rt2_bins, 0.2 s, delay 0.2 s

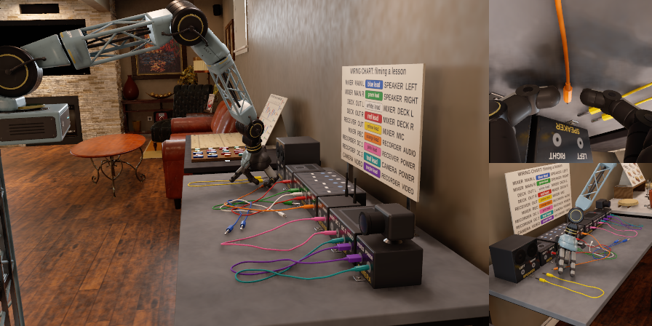R 868 279 13, 27 34 -90, -61 79 12, 23, tips 0 -24 158, 30 125 157, 0 22 160, -30 125 157. Camera 284 -1398 469, 29 94 -20, 95 -30 -3

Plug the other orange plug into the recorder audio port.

0 128 128 127 128 128 128 217 128 128 128 128 128 128 128 128 128 128 128 128
